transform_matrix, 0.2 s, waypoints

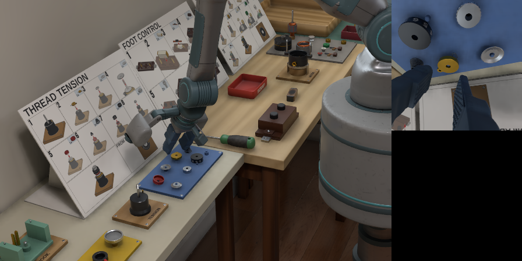R 538 192 49, 52 -17 -84, 48 87 12, 35. Camera -345 1442 915, 47 -74 -47, -86 -51 -5
matrix: -0.703 0.484 0.520 0.538 0.467 0.867 -0.175 0.192 -0.536 0.120 -0.836 0.049; gripper: 0.035

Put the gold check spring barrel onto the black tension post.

matrix: -0.705 0.488 0.514 0.538 0.473 0.864 -0.172 0.192 -0.528 0.122 -0.840 0.037
